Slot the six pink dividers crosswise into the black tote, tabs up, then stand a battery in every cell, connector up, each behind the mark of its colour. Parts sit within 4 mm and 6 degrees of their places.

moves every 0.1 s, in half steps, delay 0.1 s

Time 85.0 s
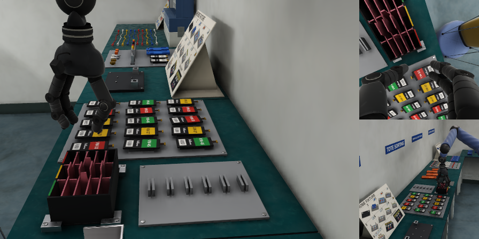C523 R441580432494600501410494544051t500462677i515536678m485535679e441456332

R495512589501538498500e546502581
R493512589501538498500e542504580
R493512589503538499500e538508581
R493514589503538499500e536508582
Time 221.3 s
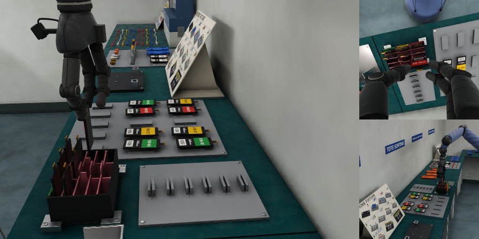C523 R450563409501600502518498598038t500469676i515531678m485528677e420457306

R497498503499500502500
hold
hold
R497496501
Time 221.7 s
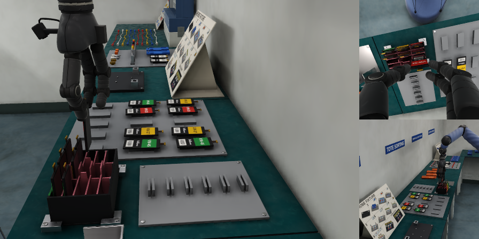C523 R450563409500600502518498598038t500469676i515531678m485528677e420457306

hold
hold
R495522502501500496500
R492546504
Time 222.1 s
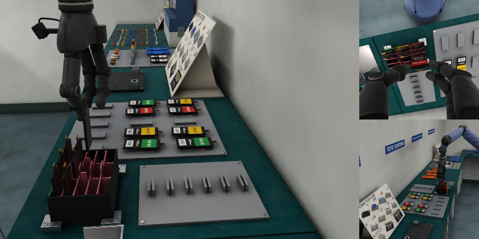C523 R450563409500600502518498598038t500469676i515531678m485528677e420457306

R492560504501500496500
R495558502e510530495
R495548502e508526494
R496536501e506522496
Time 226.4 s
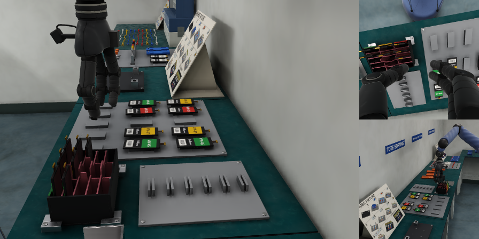C523 R453568424500600502515498599051t500463677i515536678m485536678e431453321

R532518574501496498500
R543524597500496500500e561496595
R544522601500494500500e556496595
R544520600501494498500e552500596
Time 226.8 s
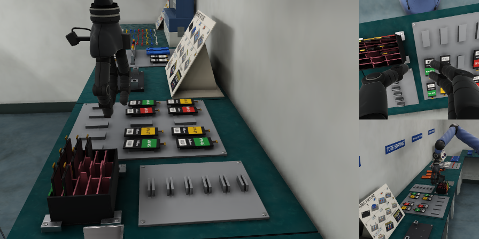C523 R459571436500600502513498599051t500462677i515536678m485536678e440452334

R542518599503494499500e548506595
R544518600503494499500e546510596
R544520601501494498500e543514597
R544520601501494498500e538516600
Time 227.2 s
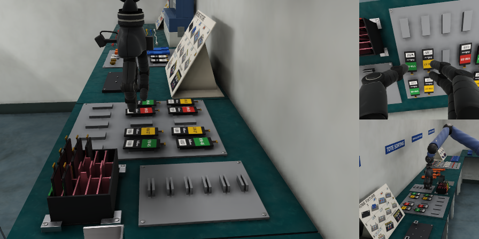C523 R469576457499600501508499600051t500462677i515536678m485536678e451451356

R544518601503494499500e531514595
R546518602503494497500
R546518602501494496500
R544518601501494498500
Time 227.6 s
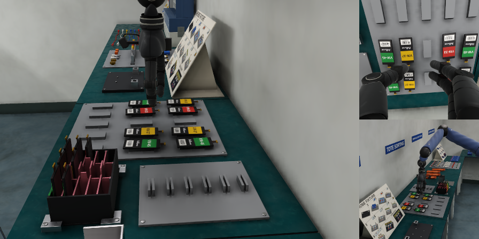C523 R480581478499600501504499600051t500462677i515536678m485536678e458454377

R546518600501494498500e519524599
R544520600e515524600
R544520601501494496500e509526603
R544520601503494497500e507532604
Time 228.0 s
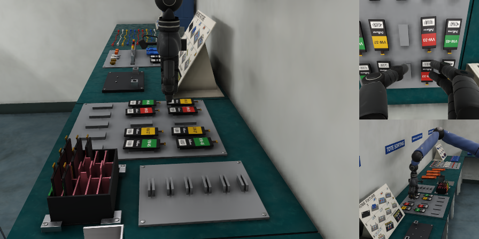C523 R491586501499600501500499600051t500462677i515536678m485536678e463460405

R544518600503494499500e501530602
R540514588501496498500
R531512572501496496500
R517506542
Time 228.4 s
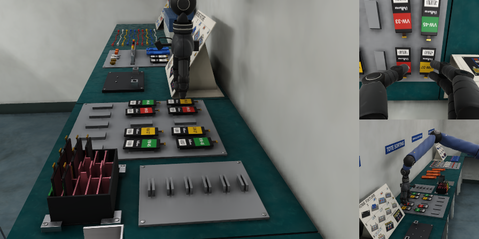C523 R500590521499600501496499600051t500462677i515536678m485536678e463465425

hold
R500496500
hold
hold
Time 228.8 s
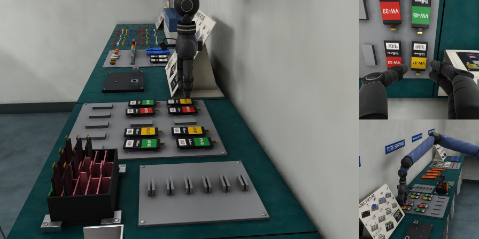C523 R502591524500600502495498600051t500462677i515536678m485536678e463465426

hold
hold
hold
hold
hold
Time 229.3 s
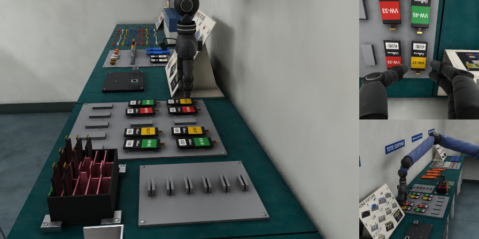C523 R502591524500600502495498600051t500462677i515536678m485536678e463465426

R497516501
R497534501
R497544501
R499538502
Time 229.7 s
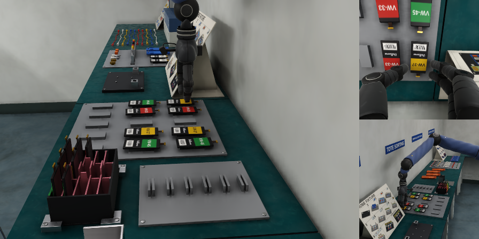C523 R502596524500600502495498600051t500462677i515536678m485536678e464468427

R497526501
R498510499
R498500499
hold
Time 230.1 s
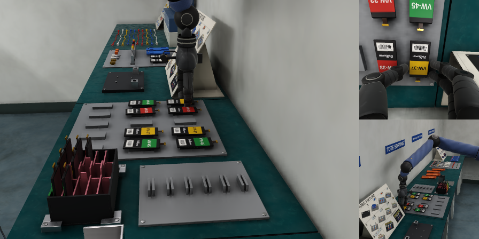C523 R502601524500600502495498600051t500463676i515536678m485536678e465472427

R497498501t500504500i500495500m500495500
Rt500510500i500494500
Rt500510500i500494500m500495500
Rt500499500i500499500m500499500
Rt500502499i500496499m500496499
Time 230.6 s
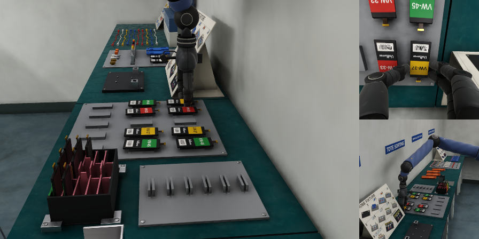C523 R502601524500600502495498600044t500467677i515533679m485533679e465472427

Rt500506498i500492498m500493498
R498492499t500510497i500491497m500491497
R500462494i500492498m500492498e494476498
R502432482500500500500t500511497
R509436450
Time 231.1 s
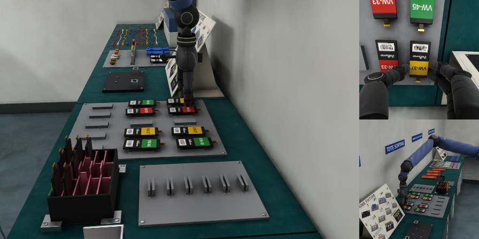C523 R502599523500600502495498600041t500467676i515531678m485531678e464470427

R516466415
R523490396e507490418
R525496395499498502500e504492419
R523498396e502494420
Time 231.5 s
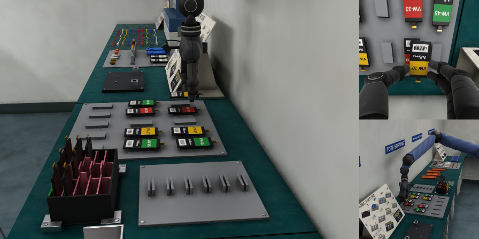C523 R506590505500600502495498600041t500467676i515531678m485531678e464462407

R521498395
R522498393
R523498394498498499500e495500422
R523498394e492498425
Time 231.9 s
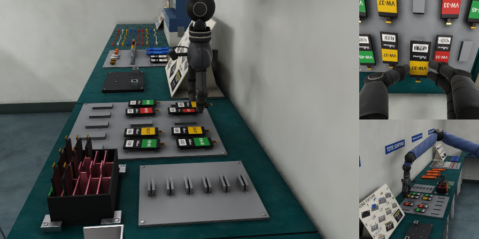C523 R511590485500600503494497600041t500467676i515531678m485531678e463462392

R523498396e494516418
R523498394e496532412
R523500394
R523498394
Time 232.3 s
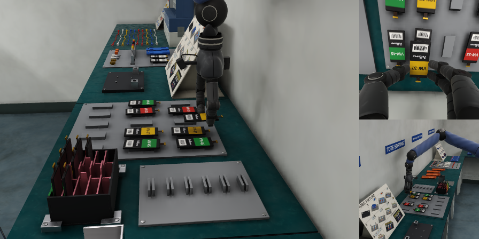C523 R516591459500600502493498600041t500467676i515531678m485531678e460464369

R523498396498498499500
R523498396
R523498396e483528427
R522498393
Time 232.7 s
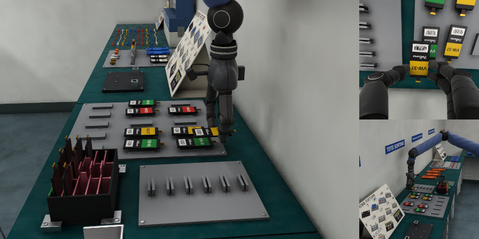C523 R522591437500600502492498600041t500467676i515531678m485531678e456467352

R522500391
R523498394498498499500
R522502400
R516522421e490520467
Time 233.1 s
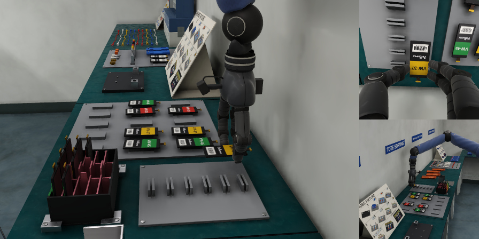C523 R526591416500600502491498600041t500467676i515531678m485531678e452470341

R510542444e499526483
R506536475e505520498
R501518492t500508498i500494499m500495499
Rt500503500i500498500m500498500
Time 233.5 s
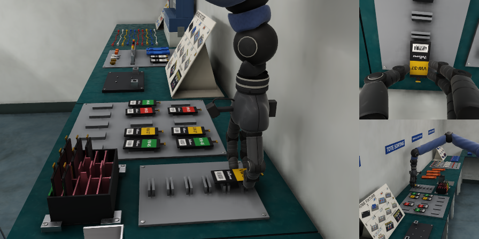C523 R529599403500600502491498600041t500467676i515531678m485531678e450473336

Rt500499500i500501500m500501500
Rt500498500i500502500m500502500
Rt500497500i500503500m500503500
Ri500503500m500503500
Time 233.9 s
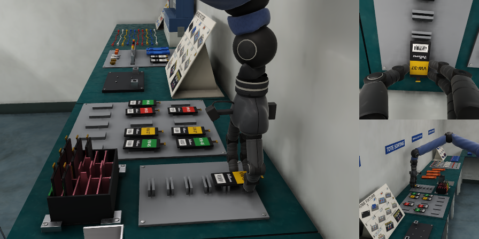C523 R529599403500600502491498600045t500465677i515533678m485533678e450473336

Ri500503500
hold
R499496502500502500500t500499500m500501500
R510498501500512500500
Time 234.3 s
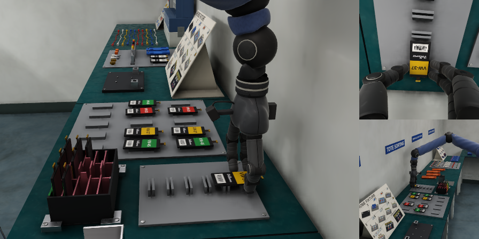C523 R529599403500600502491498600049t500463677i515536678m485535678e450473336

R521500501500524500500
R527502501502530501500
R527502501500530500500
R517500499500518500500
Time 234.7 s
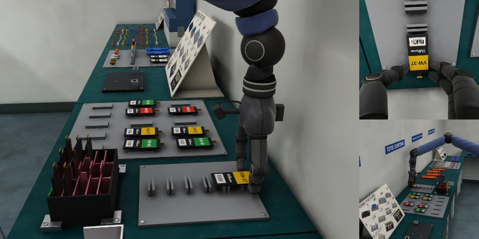C523 R533599403500600502506498600050t500463677i515536678m485536678e452475338

R504496501500506500500
hold
hold
hold
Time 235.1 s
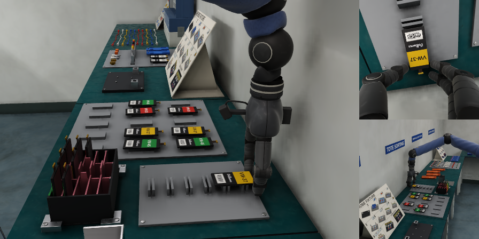C523 R535600403500600502514498599051t500463677i515536678m485536678e453477339

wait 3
R499496502t500504500i500495500m500496500
Rt500505500i500494500m500495500
Rt500505500i500494500m500495500
Rt500501500i500499500m500499500
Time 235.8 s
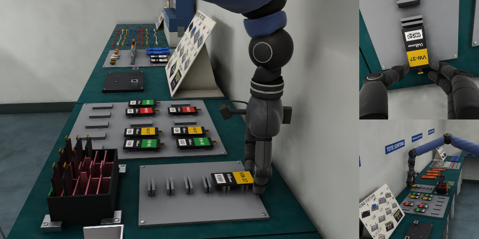C523 R536600403500600502514498599043t500466677i515532679m485532678e453477339

Rt500503499i500497499m500498500
Rt500506498i500495498m500497499
R496494501
R491476501i500495499m500497499
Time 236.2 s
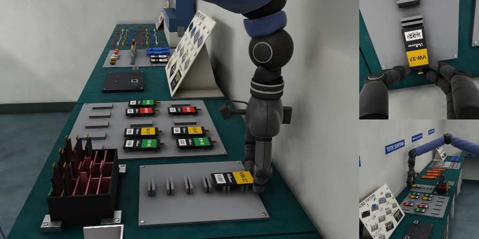C523 R536600403500600502514498599039t500468676i515531678m485529678e453477339

R485456501i500494499e490480492
R468438500e481470481
R448432497e474470470
R436434495e469474460
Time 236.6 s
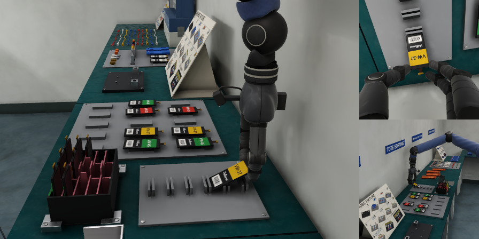C523 R531591403500600502514498599038t500469676i515531678m485527677e450472336

R430446493e468482457
R432462494e471490461
R438478496e477498467
R442486495e481502470
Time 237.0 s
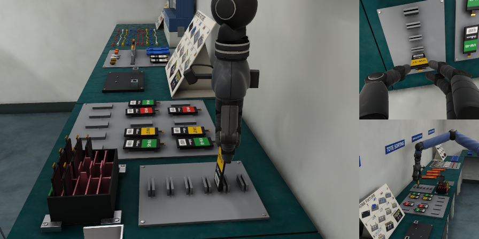C523 R516581402501600502514498599038t500469676i515531678m485527677e441467325

R446486496e482502473
R459456497e480488478
R466428499e479474487
R444430498500502506500e477478482
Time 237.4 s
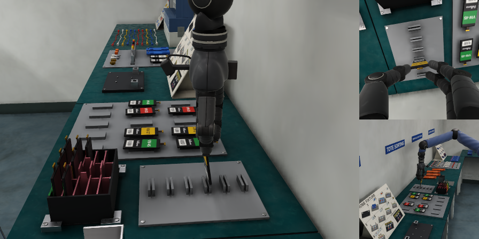C523 R508575401501600502514498599038t500469676i515531678m485527677e437466320

R415450494498504512500e473486474
R399468491498504512500e466472476
R393478491497504514500e464472475
R391480492497504514500e467490468
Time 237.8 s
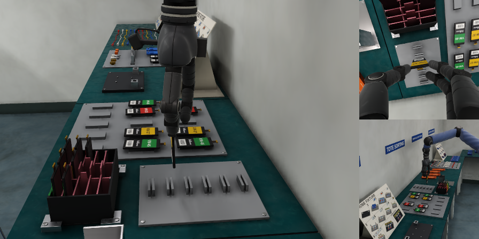C523 R490566399495600501516499599038t500469676i515531678m485527677e430460315

R391484490498504512500e469506462
R391488490499502508500e464512456
R393492491e460514455
R401494494e459498465
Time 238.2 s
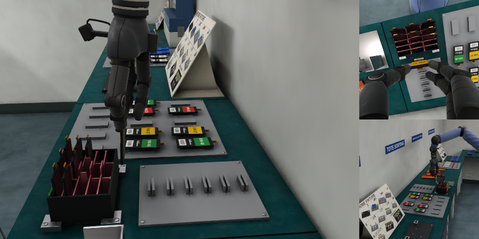C523 R465563397490599501519501598038t500469676i515531678m485527677e419460304

R417496495e465492473
R452496498e480496485
R483500501
hold
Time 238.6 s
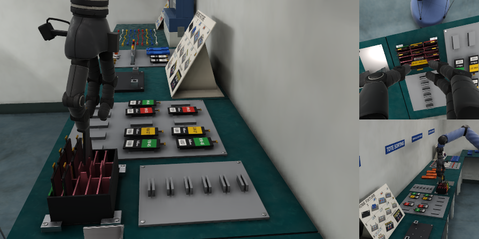C523 R454563396489599501518501598038t500469676i515531678m485527677e415458301

R499498502
R497496501499500502500
hold
hold
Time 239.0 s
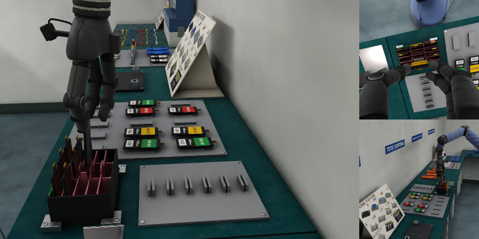C523 R454563396488599501519502598038t500469676i515531678m485527677e415458301

hold
R496522501502500507500t500506499i500491498m500498500
R496548499502500513500t500507499
R499562497502500513500m500498500e521528505
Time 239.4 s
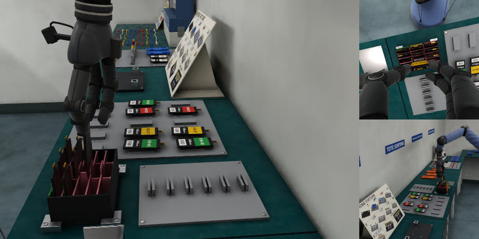C523 R454566396484599501518502598037t500469676i515531678m485527677e416459301

R498558499502500507500i500490498m500498500e517524506
R496548501
R493536502501500498500
R494522500499500496500
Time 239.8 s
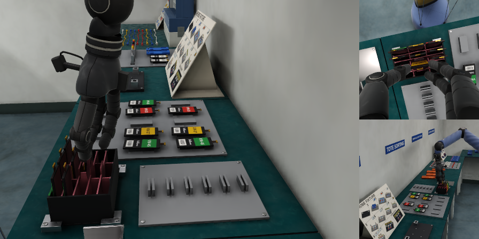C523 R454579396479598502518502598036t500470676i515532678m485524677e420464303

R494514500500500494500
R496508501
R497506501501500496500
R497506503501500496500
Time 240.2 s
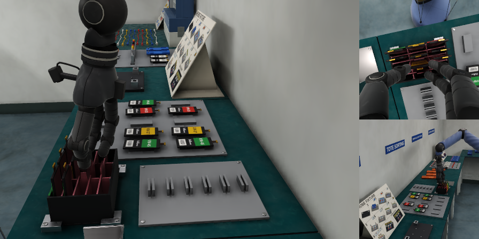C523 R453582395482598502518501598036t500470676i515532678m485524677e420466302

R495506502501500496500
hold
Rt500507498i500489497m500499499
hold
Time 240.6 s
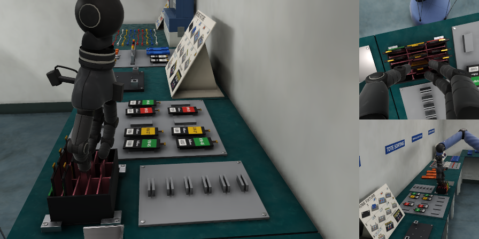C523 R453583396484599503518500598036t500469676i515532679m485523676e419467301

R497500501
Rt500505499i500491498
Rt500502500i500497500
Rt500499500i500501500m500501500
Rt500498500i500502500m500503501
Rt500497500i500503500m500504501
Rt500496500i500504500m500505501
Rt500497500m500504500
Rt500498500i500500499m500506501
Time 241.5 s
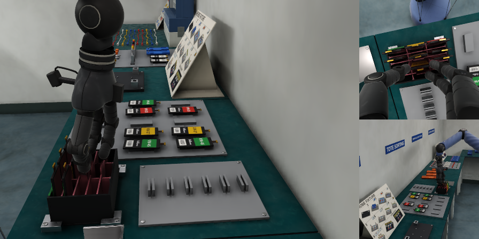C523 R453584395484599503518500598043t500466676i515536679m485527677e419467301

Rt500499500m500506501
R500496500t500499500i500499500m500505501
R502492501
R503488503m500502500
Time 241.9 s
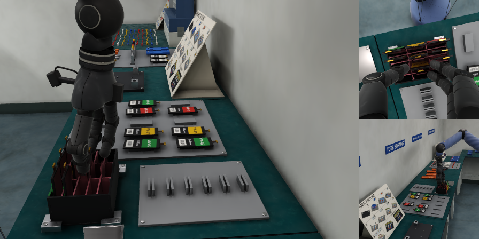C523 R453583395484599503518500598048t500464676i515536678m485533678e419467301

R503480503
R499468508502500494500
R495458513507500492500e472496478
R490458522513498486500
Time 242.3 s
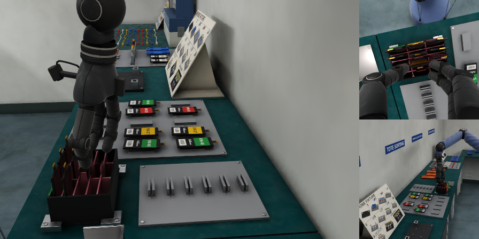C523 R454579396486599504518499598049t500464676i515536678m485535678e417466299

R489466532519496481500
R489478539516496484500
R492490542510498489500
R498498531
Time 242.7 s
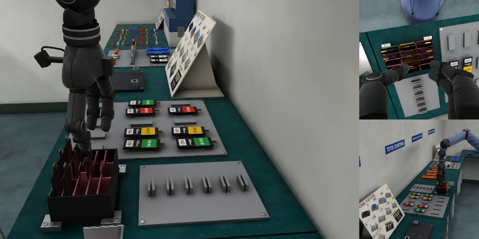C523 R452573402496599514515487598049t500464676i515536678m485535678e411468294

R498502512503500499500
R496500501
R494500498
hold
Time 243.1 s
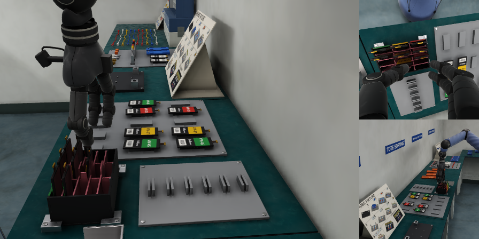C523 R452574406499599516515485598049t500464676i515536678m485535678e412469294

hold
hold
R497500501
R496500501
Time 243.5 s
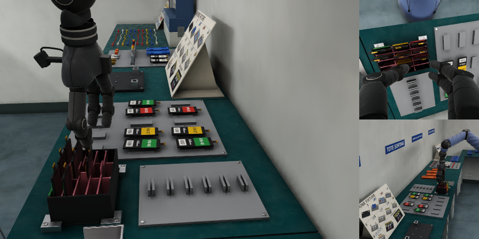C523 R452574406499599516515485598049t500464676i515536678m485535678e412469294

R491500501t500499501
R487500502
R485500501t500498501
R485502501
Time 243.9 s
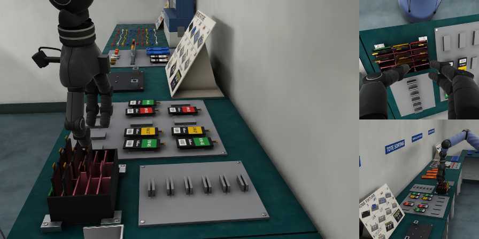C523 R451574406499599515515485598048t500464676i515536678m485535678e412469294

R487502500
R489502501e491506490
R491502501
Rt500497501
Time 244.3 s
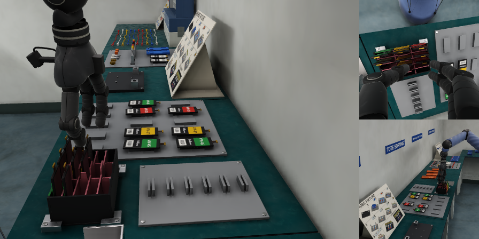C523 R449574405499599515515485598048t500465676i515536678m485535678e411469294

hold
R497500501
hold
R497500501t500497500
R497498501
hold
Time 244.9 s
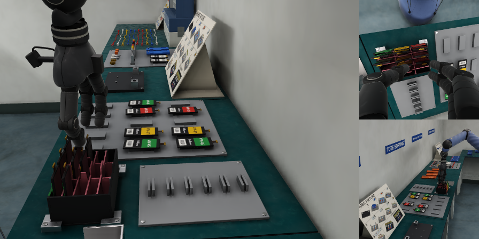C523 R449574405499599515515485598049t500464677i515536678m485535678e411469294

R496494501
R497490503t500497501m500501501
R504480508496500499500t500499500m500501500
R512472515490500499500t500501500
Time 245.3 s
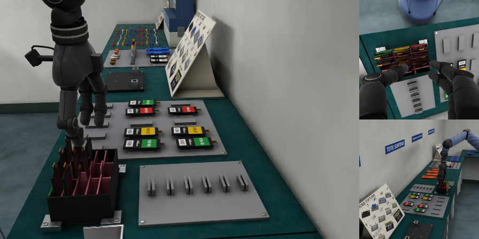C523 R449572405499599516515485598052t500461677i515536678m485536678e411467294

R521472526482500498500
R523478531477500499500
R516486520
hold
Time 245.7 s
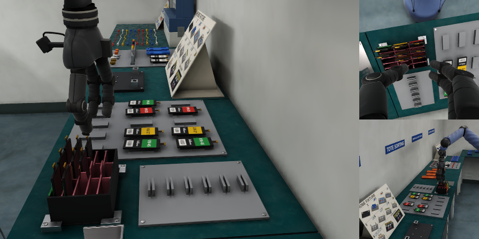C523 R453568409500600504515496599051t500462677i515536678m485536678e420457306

hold
hold
R497498503498500499500
R498498506
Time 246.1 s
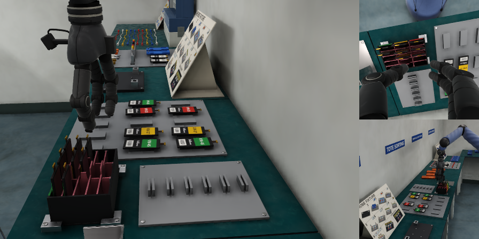C523 R454567409500600503515497599051t500462677i515536678m485536678e421456308

hold
R497496501
hold
hold
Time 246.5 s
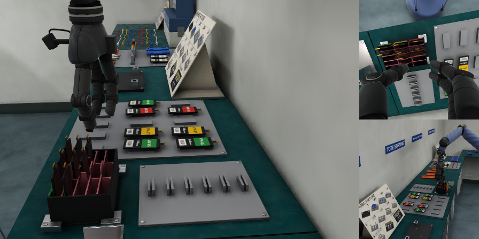C523 R454567410500600502515498599051t500462677i515536678m485536678e421455309

hold
R486502523509490499500t500501500i500499500e493512485
R475506542518482498500m500499500e488524475
R470508551522478497500e488536468
